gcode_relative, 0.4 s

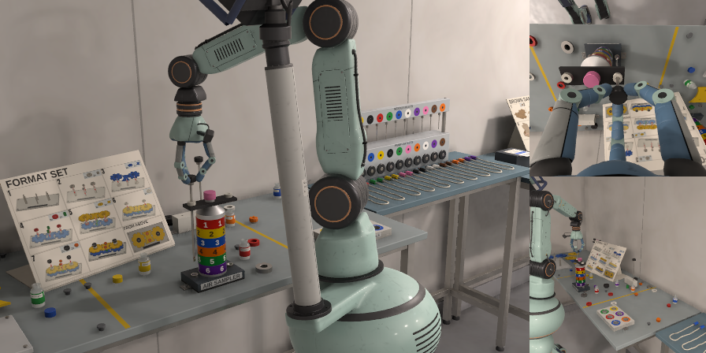R 312 125 1133, 1 3 -100, 70 71 3, 22, tips 0 -18 145, 16 9 145, -17 10 145. Base. Camera -763 1107 1539, 63 -73 -27, -76 -65 -2

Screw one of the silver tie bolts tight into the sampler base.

G91 G1 X-0.1 Y0.3 Z-21.5 A0.0 B0.0 C0.0 S6.7
